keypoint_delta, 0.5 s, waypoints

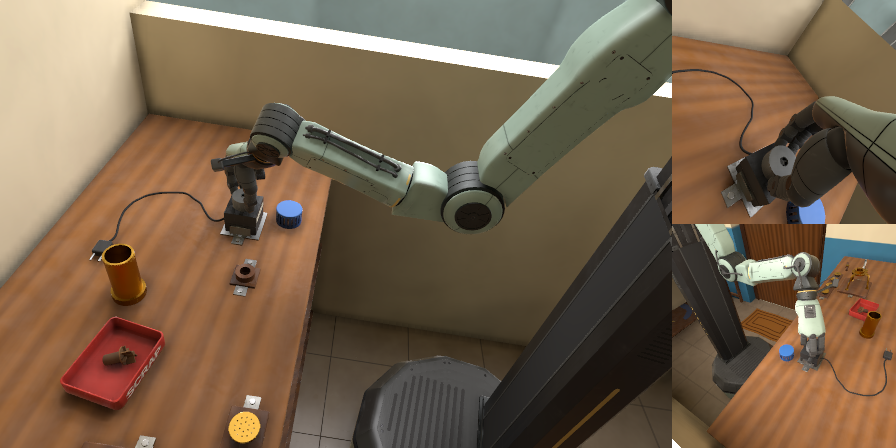R -124 624 745, -1 100 0, -43 0 90, 38, tips 17 27 148, 31 84 150, 9 84 150, -13 51 67. Camera 704, 8 67 74, 99 -11 0

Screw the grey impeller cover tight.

R498499499482500509525500491t507538488i497480494m499481493r500499501
